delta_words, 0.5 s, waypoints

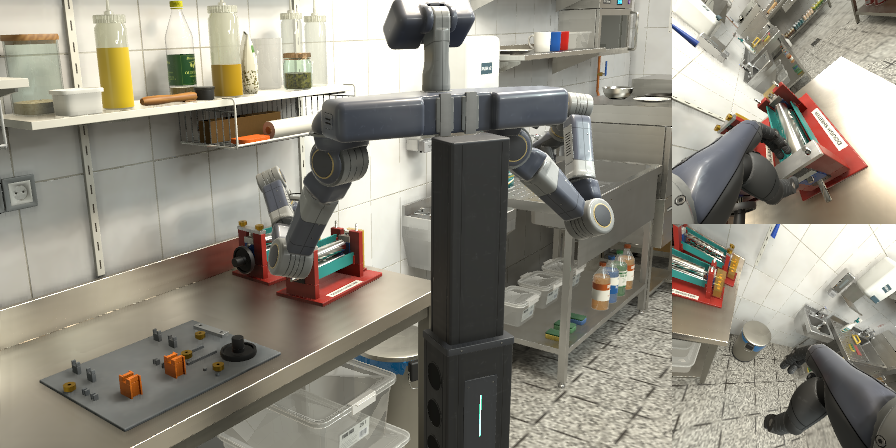R 559 407 1955, 0 100 0, -35 0 94, 70, tips 15 4 124, 24 89 126, 6 89 125, -10 41 65, -22 39 59. L -123 588 1995, -6 100 6, -57 2 -82, 33, tips 15 -22 125, 23 -70 126, 7 -70 126, -10 -42 58, -22 -41 52. Base. Camera 768, -1 26 97, 100 3 0

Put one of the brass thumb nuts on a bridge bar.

R right 0 open 1t500500500r500500499l500500500 L up 21 near 2 tipaway 0 open 4t500501500i500497500m499498499r500501507l500501505 B500500500
